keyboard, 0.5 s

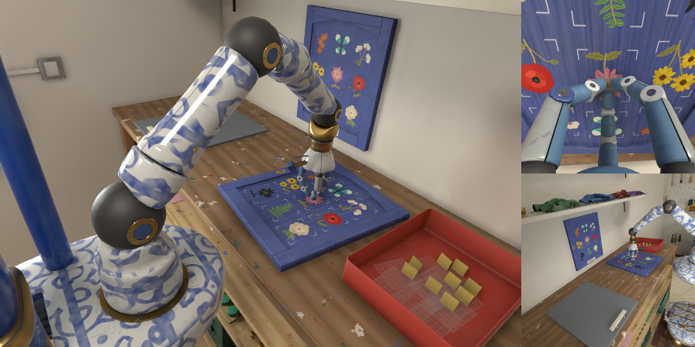R 169 557 790, -1 100 2, 0 -2 100, 7, tips 0 -12 147, 11 5 147, -10 6 147. Base. Camera 593, 2 53 85, 100 -3 0

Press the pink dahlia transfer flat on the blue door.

> a1 f11 s1 e1 x1 index -1 0 0
